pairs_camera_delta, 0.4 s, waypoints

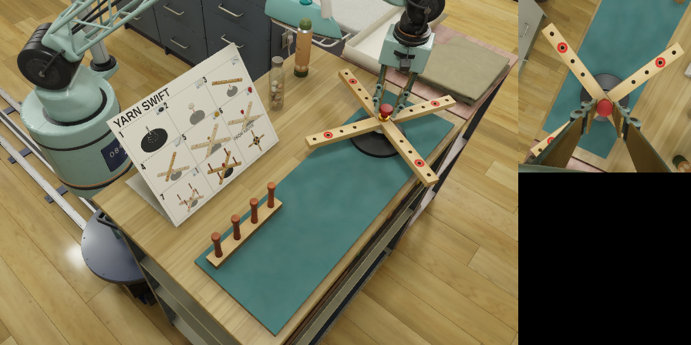R 387 -201 1223, 0 62 79, -92 -31 25, 39. Base. Camera 995, 0 -62 -79

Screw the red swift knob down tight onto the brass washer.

position x=+0 y=+0 z=+0 rotation rx=+0.2 ry=+23.2 rz=+29.3 grip=-3 | base forward=-1 left=+0 turn_left=+0.0
